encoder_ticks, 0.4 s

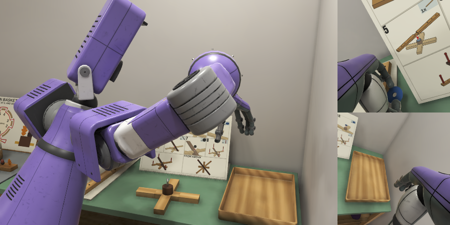R joints 30 119 19 130 100 -63 50, 404 -267 380, 0 0 -100, 100 0 0, 96, tips 15 -12 123, 21 106 124, 4 106 125, -13 107 122. L joints 51 56 -31 101 24 -85 75, 519 408 66, 1 1 -100, -66 -75 -1, 17, tips 17 -21 107, 18 -62 108, 6 -45 64, -10 -42 58. Torso joints 442. Base. Camera -340 -862 699, 62 74 -26, 76 -65 0
2392,3397,2259,3530,3180,1335,2619,96,15,-12,123,21,106,124,4,106,125,-13,107,122,2628,2680,1695,3192,2316,1082,2903,17,17,-21,107,18,-62,108,6,-45,64,-10,-42,58,442,0,0,2048

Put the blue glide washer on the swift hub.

2395,3396,2259,3529,3182,1334,2618,96,15,-12,123,21,106,124,4,106,125,-13,107,122,2661,2608,1629,3361,2288,955,2906,2,16,-24,106,18,-57,106,6,-45,64,-10,-41,58,441,0,0,2048
